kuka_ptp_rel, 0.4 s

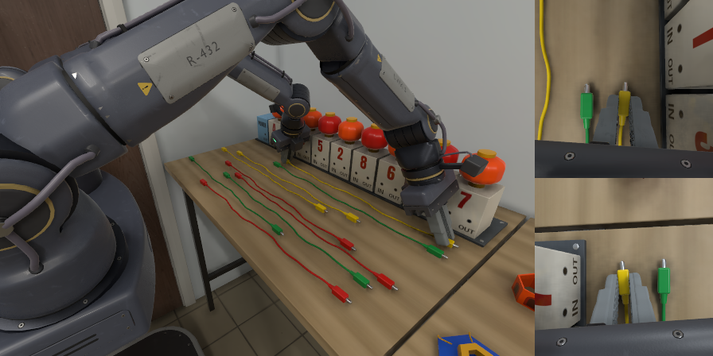R joints -4 67 -26 61 -29 44 102, 646 -353 19, 14 -41 -90, -99 -7 -12, 11. L joints -16 75 -8 55 -44 60 125, 650 138 19, 15 41 -90, 99 -10 12, 11. Torso joints 494. Base. Camera 141 -516 379, 49 74 -46, 82 -57 -5

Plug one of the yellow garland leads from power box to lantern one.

R: PTP_REL {A1 -1.43, A2 -3.40, A3 -0.08, A4 2.33, A5 -0.03, A6 1.12, A7 -1.04}
R: GRIP(0.0)
L: PTP_REL {A1 -1.01, A2 -3.41, A3 0.00, A4 2.48, A5 0.34, A6 0.93, A7 -0.80}
L: GRIP(0.1)
